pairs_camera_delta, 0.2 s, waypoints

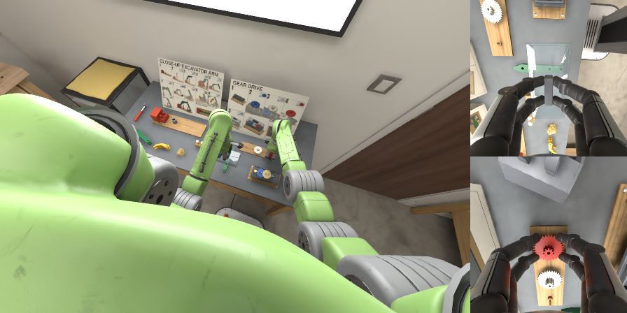R 210 -19 930, 0 41 91, -33 86 -39, 22, tips 19 -19 146, 18 19 146, -18 24 147, -18 -24 146. L -52 -16 782, 0 42 91, -34 86 -39, 7, tips 19 11 146, 18 -12 146, -18 -11 146, -18 12 146. Base. Camera 861, 0 -42 -91

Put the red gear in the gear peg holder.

R: position x=+0 y=-1 z=-2 rotation rx=+0.1 ry=-0.2 rz=+0.2 grip=+6 thumb thumb_x=+0 thumb_y=-3 thumb_z=+0 index index_x=+0 index_y=+4 index_z=+0 middle middle_x=+0 middle_y=+4 middle_z=+0 ring ring_x=+0 ring_y=-4 ring_z=+0 | L: position x=+0 y=+0 z=+1 grip=-7 thumb thumb_x=+0 thumb_y=-31 thumb_z=-19 index index_x=+0 index_y=+43 index_z=-31 middle middle_x=+0 middle_y=+42 middle_z=-30 ring ring_x=+0 ring_y=-41 ring_z=-29 | base forward=+0 left=+0 turn_left=+0.0
